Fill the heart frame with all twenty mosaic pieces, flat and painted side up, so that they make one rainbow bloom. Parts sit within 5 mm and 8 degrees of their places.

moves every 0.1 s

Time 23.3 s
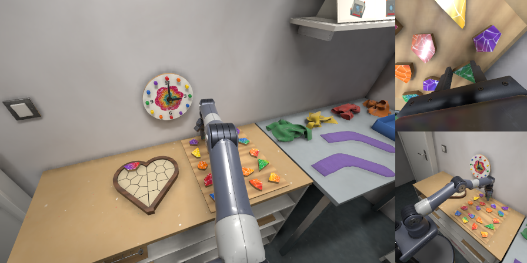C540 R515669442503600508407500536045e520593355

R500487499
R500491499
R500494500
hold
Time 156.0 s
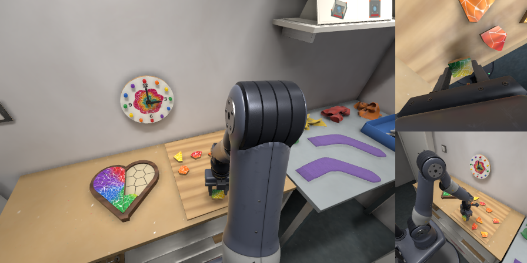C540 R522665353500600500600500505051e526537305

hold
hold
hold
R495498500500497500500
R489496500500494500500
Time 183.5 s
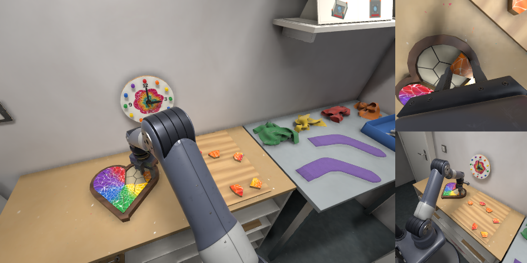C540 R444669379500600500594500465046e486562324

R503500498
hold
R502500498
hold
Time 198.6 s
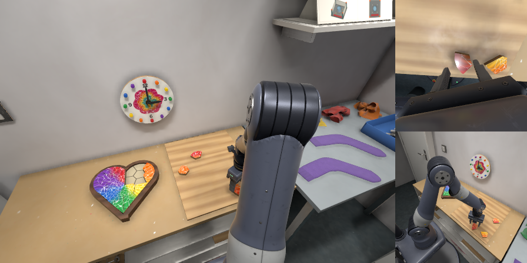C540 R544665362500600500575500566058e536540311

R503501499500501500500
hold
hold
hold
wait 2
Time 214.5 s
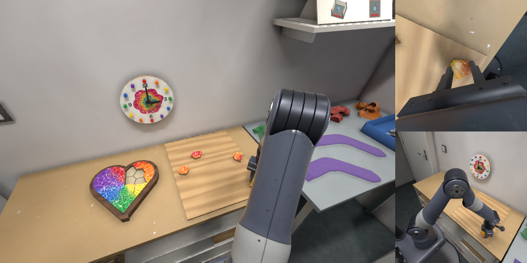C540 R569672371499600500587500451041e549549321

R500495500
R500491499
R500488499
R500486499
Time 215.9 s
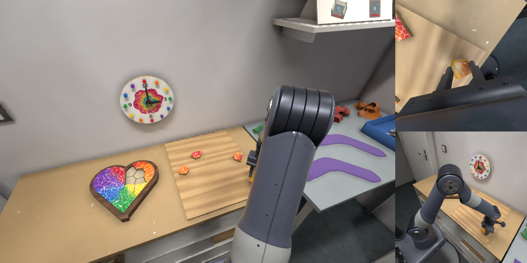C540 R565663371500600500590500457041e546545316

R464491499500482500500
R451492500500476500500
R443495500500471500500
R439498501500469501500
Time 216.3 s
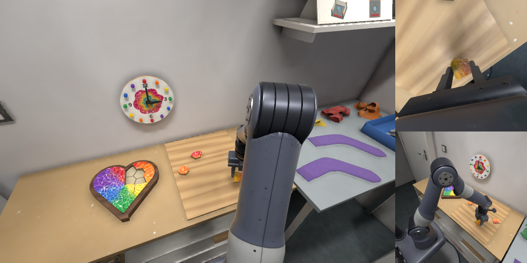C540 R547661371501600500599499488041e536542314

R438499501500469501500
R437500501500468501500
R438500500500468501500
R439500500500469501500
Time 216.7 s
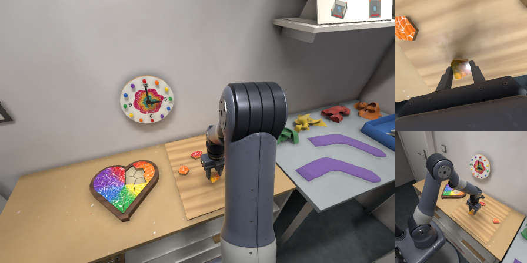C540 R516661372500600499591500541041e524542314

R437499501500468501500
R438499501500468501500
R438500501500468501500
R439500501500469501500
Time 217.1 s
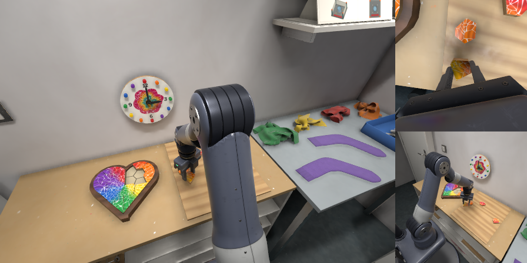C540 R488660372501600500561500579041e512544315

R439500501500469501500
R439500501500469501500
R439500501500469501500
R441500501500470501500
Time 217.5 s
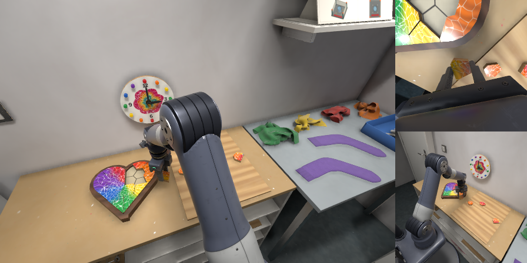C540 R461661372501600500517500598041e499549316

R446500501500471501500
R452501500500474501500
R458503500500478501500
R468505500500483501500
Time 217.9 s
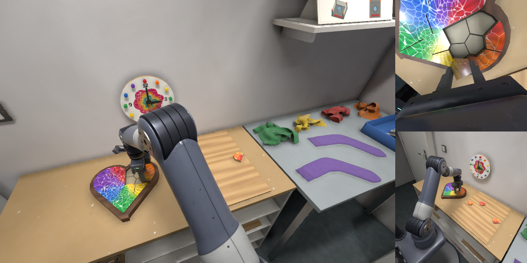C540 R440662372500600500480501598041e487556318

R476506500500486501500
R487504500500492501500
R494502500500496500500
R499500500
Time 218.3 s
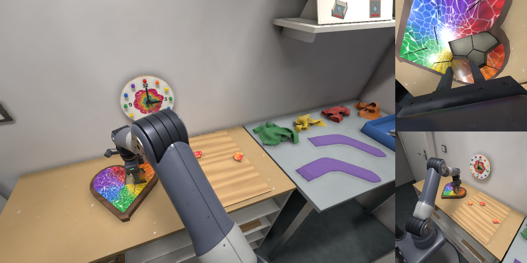C540 R435664372500600499469501595041e483561319

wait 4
R502499499
hold
hold
R502499500
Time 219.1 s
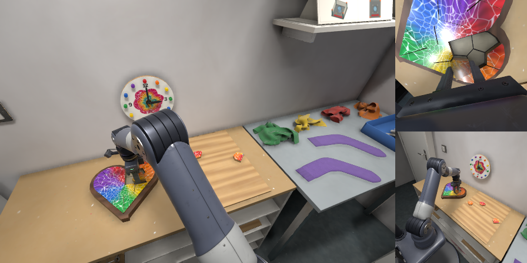C540 R435664372500600499469501595041e483561319

hold
hold
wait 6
R500499499
hold
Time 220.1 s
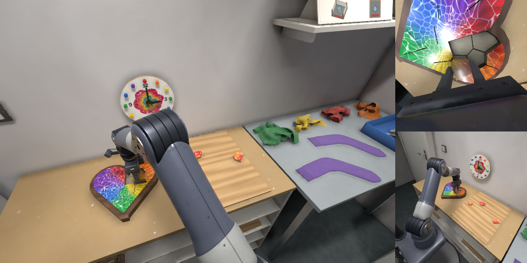C540 R435664372500600499469501595041e483561319

R500501499
R500503499501500500500
R500505499
R501506499
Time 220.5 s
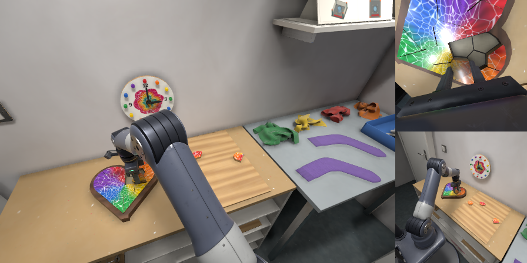C540 R434666372501600500469500595041e482561320

R502506500
R502504500
R502502499
R503501498
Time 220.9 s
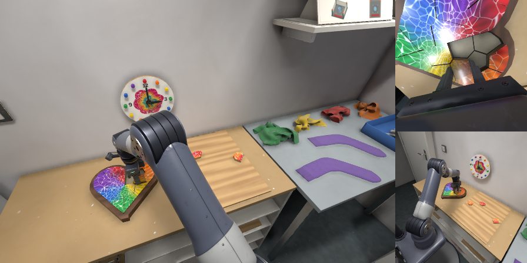C540 R435668372500600500469500595041e482562320

R503500497
R503499498
hold
hold
hold
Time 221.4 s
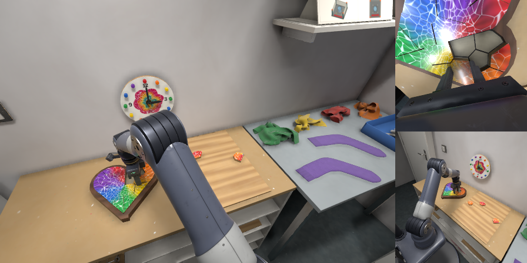C540 R435668371500600500469500595041e482562320

R501499499500500501510
R501499499500500501506
hold
hold
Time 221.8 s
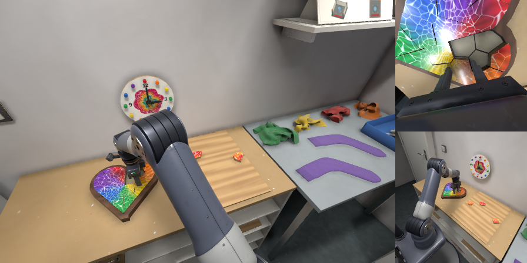C540 R435668371500600500469500595047e482561320

R501498500
R501496500
R503493500
R507489501500501500500
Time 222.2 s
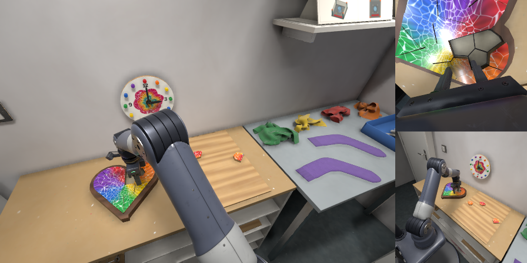C540 R436666371500600500469500595047e483561319

R517488504500503500520
R529490509500505500500
R542493513500507500500
R553497516500509500500
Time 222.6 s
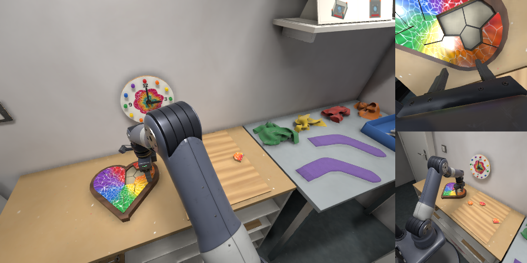C540 R450662376500600500478500598067e490556320

R559499519500510500500
R562499520500511500500
R561499519500511500500
R562499520500511499500
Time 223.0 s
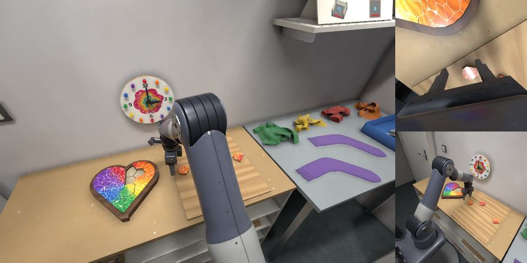C540 R477662386499600500494500600067e503553324

R563499520500511499500
R561499520500510500500
R562499520501510500500
R561500520501511499500
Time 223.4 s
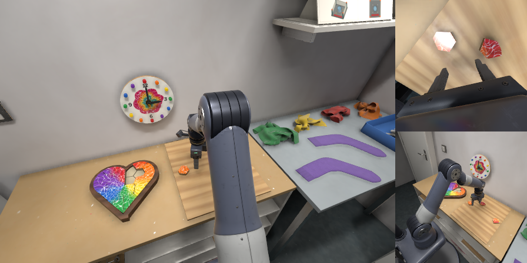C540 R504662395499600500510500599067e515553328

R561500520500511499500
R562499520500511500500
R559499519500510500500
R558500519500510499500
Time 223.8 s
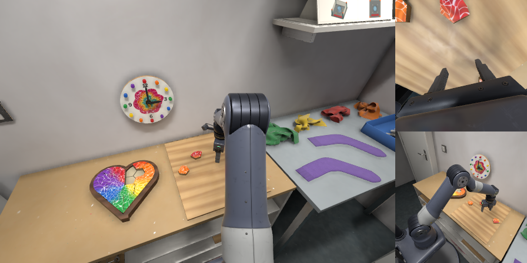C540 R531662404499600500526500596067e528556333

R552501517500510499500
R546502515501509500500
R537504512501507500500
R529505509500505499500
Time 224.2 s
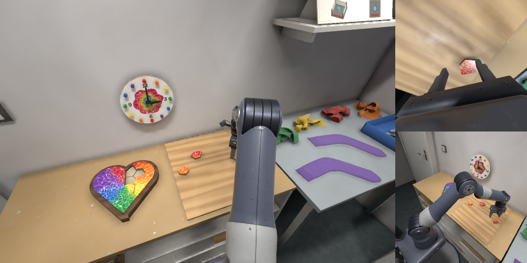C540 R549664410500600500538500592067e538562338

R519505506500503499500
R510504503500502500500
R504501501
hold
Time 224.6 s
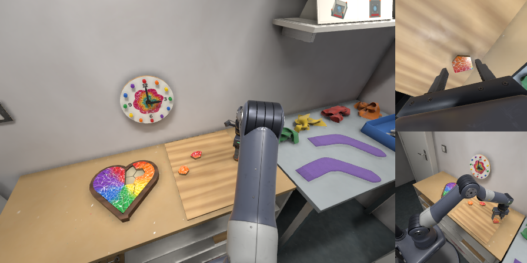C540 R553665412500600500540500591067e541565340

R500500499
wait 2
R500499499
hold
R499499499
hold
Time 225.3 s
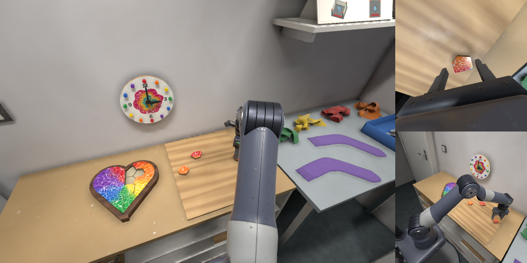C540 R553666412500600500540500591067e541565340

R499499499
hold
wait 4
R501500499501501500500
R501501499501502500500
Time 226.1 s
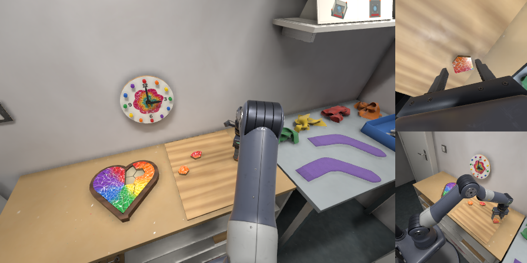C540 R553666412500600500541500591067e541565340

R501503499500502500500
R502506500
R502508500500501500500
R500508499
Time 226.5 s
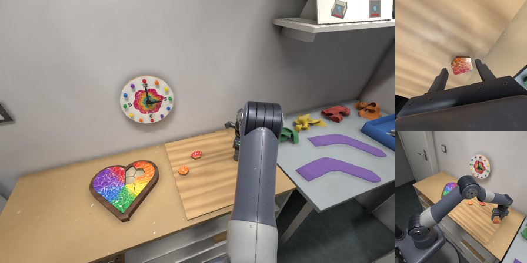C540 R554668412500600500543500590067e541566341

R499508499
R500507499
R500504499
R500502499
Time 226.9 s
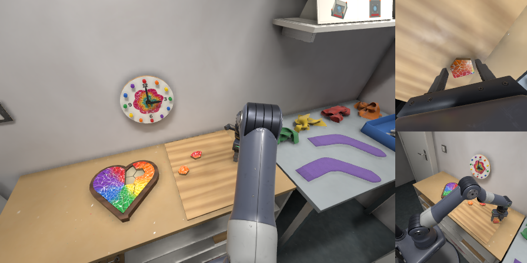C540 R554671412500600500543500590067e541568342

R500501499500500500460
R500500499500500500460
R500498500500500500460
R500498500500500500460
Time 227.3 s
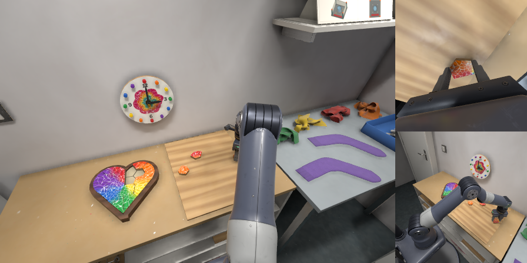C540 R554672412500600500543500590052e541568342

R500499499500500500490
R500499499500500500490
R500499499500500500490
R500498499
R500495499
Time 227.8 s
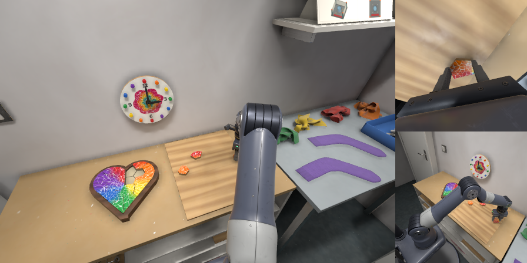C540 R554672412500600500543500590051e541568342

R500491499
R500487499
R500486499
R500486499
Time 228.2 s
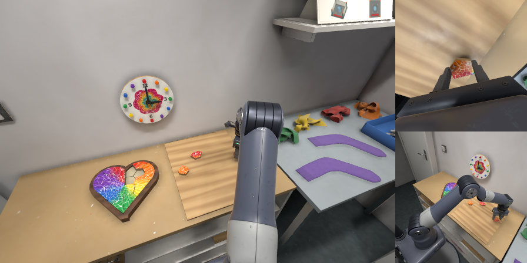C540 R554666412500600500543500590051e541566340

R500490499
R501494500
hold
hold
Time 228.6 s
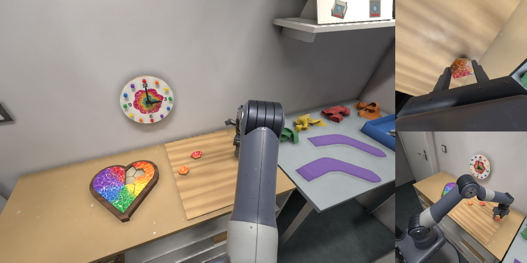C540 R554664412500600500543500590051e541565339

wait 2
R495497497501502500500
R489495496501506500500
R478492493500512499500
R465491489499518500500
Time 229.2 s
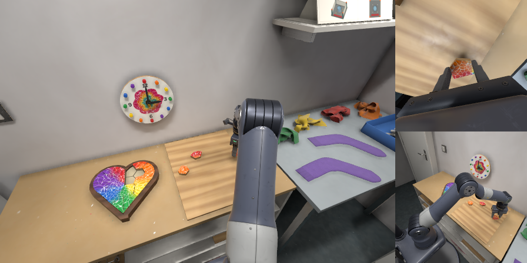C540 R550663411500600501549499587051e538562338

R453492485500524500500
R446495483500529500500
R442497482500531500500
R442499482500531500500
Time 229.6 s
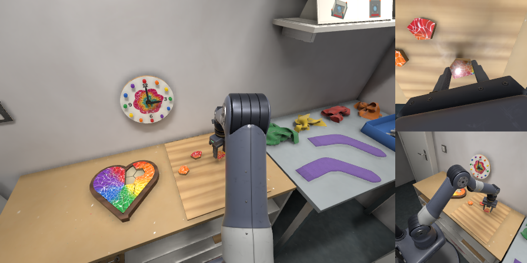C540 R529661405500600500579499562051e527556333

R442500482500532500500
R441499482500532500500
R441499482500532500500
R441499482501532501500
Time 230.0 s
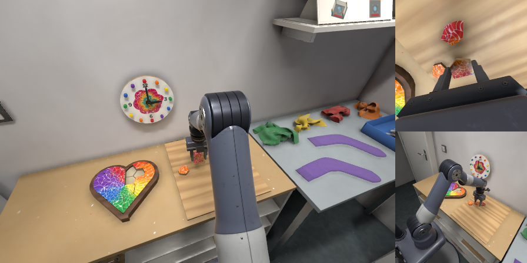C540 R499661396501600500599499512051e514553328

R442500482501532501500
R441500482500532500500
R441499482500532500500
R441499482500533501500
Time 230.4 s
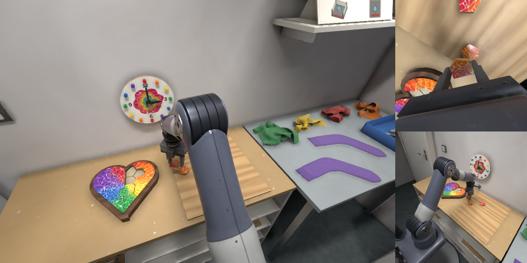C540 R473661388501600500593499464051e502554325

R442499482500532501500
R443500482500531500500
R444500483501532500500
R448500484501530501500
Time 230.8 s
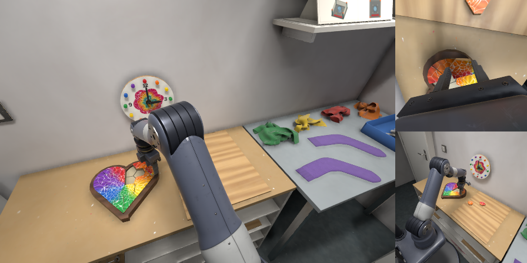C540 R447661380501600500566500425051e489558322

R454501486500527501500
R460503488500524501500
R470505491500518501500
R478505493500513500500
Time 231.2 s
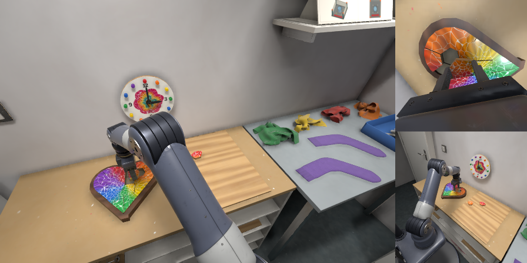C540 R429662375500600500536500407051e480564320

R487504495500509500500
R494502497
R499500499501501501500
hold
